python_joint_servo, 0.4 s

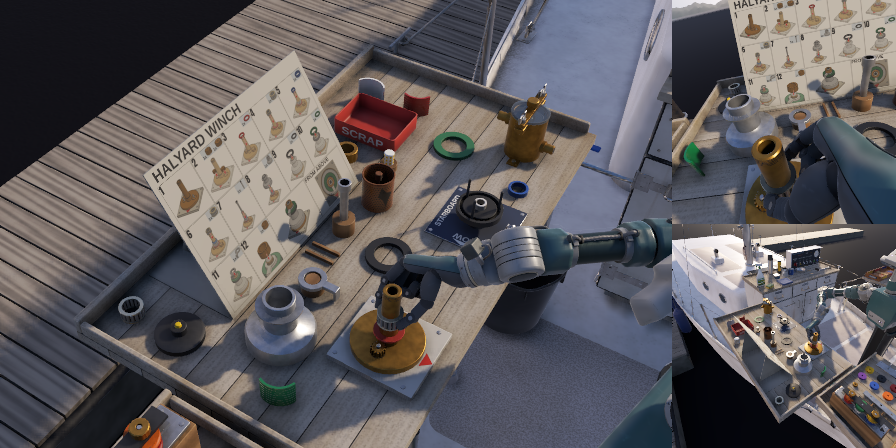R joints 51 59 -62 123 46 -43 90, 517 -46 91, 7 72 -69, 100 -9 0, 24, tips 15 19 124, 15 71 125, 6 45 63, -10 42 56, -22 42 51. Torso joints 662. Base. Camera 7 580 1094, 50 -49 -71, -69 -72 1
arm.servo_j([0.896, 1.029, -1.075, 2.153, 0.805, -0.751, 1.571])
arm.gripper.move(0.024)
arm.move_thumb(0.015, 0.019, 0.124)
arm.move_index(0.015, 0.071, 0.125)
arm.move_middle(0.006, 0.045, 0.063)
arm.move_ring(-0.010, 0.042, 0.056)
arm.move_little(-0.022, 0.042, 0.051)
torso.move(0.662)
base.move(0.000, 0.000, 0.000)

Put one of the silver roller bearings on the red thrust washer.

arm.servo_j([0.875, 1.027, -1.115, 2.133, 0.748, -0.704, 1.593])
arm.gripper.move(0.009)
arm.move_thumb(0.015, 0.034, 0.121)
arm.move_index(0.017, 0.056, 0.122)
arm.move_middle(0.006, 0.045, 0.062)
arm.move_ring(-0.011, 0.041, 0.057)
arm.move_little(-0.021, 0.042, 0.051)
